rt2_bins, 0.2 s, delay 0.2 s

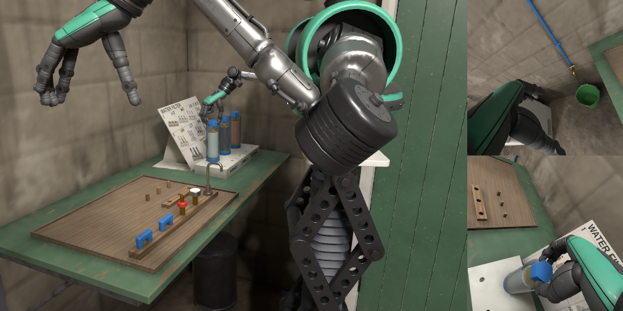R 376 -556 215, 0 0 -100, 92 39 0, 32, tips 14 23 124, 24 71 126, 6 70 126, -9 40 61, -21 39 55. L 418 426 462, 0 0 -100, -100 0 0, 96, tips 15 12 123, 21 -106 124, 4 -106 125, -13 -107 122, -28 -104 102. Base. Camera 174 944 542, 7 -95 -30, -100 -8 1

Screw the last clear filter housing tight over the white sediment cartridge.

0 129 129 128 127 127 51 210 128 128 128 128 128 128 128 128 128 128 129 127 128 128 128 128 128 128 128 128 128 0 128 128 128 128 128 128 128 128 128 128 128 128 128 128 128 128 128 128
